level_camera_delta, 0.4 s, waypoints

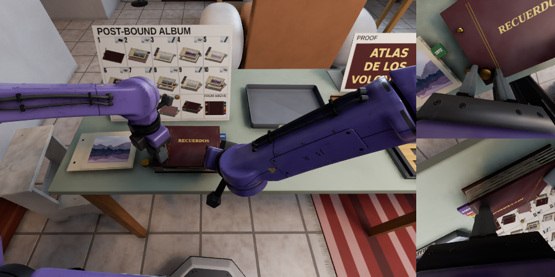R 18 483 299, -22 76 61, -95 -32 5, 0. L -144 485 309, 0 100 0, 79 0 -61, 33. Base. Head 4 53. Camera 546, 0 80 60, 100 0 0

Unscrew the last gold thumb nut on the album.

R500504500499500500500 L500503500500500500480 B500500500 E500500
